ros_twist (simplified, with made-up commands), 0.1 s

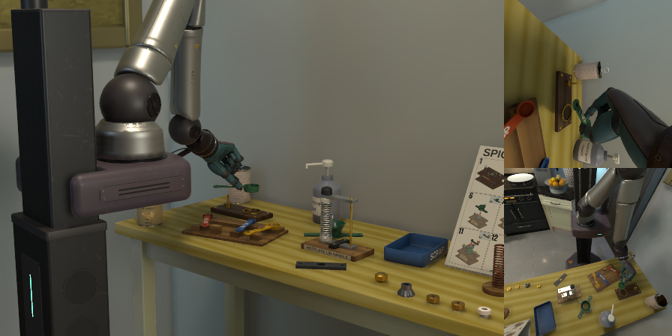R 466 193 869, 55 -35 -76, 60 80 7, 3, tips 15 32 124, 16 57 126, 6 44 65, -10 43 57, -22 41 52. Base. Camera -663 -1308 1281, 60 77 -19, 79 -62 0

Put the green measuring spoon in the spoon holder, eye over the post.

twist: {linear: {x: 0.041, y: 0.038, z: 0.018}, angular: {x: 0.00, y: 0.00, z: -0.69}}
gripper: {position: 0.000}
thumb: {thumb_x: 0.000, thumb_y: 0.000, thumb_z: 0.000}
index: {index_x: 0.000, index_y: 0.000, index_z: 0.000}
middle: {middle_x: 0.000, middle_y: 0.000, middle_z: 0.000}
ring: {ring_x: 0.000, ring_y: 0.000, ring_z: 0.000}
little: {little_x: 0.000, little_y: 0.000, little_z: 0.000}
cmd_vel: {linear: {x: 0.000, y: 0.000}, angular: {z: 0.00}}
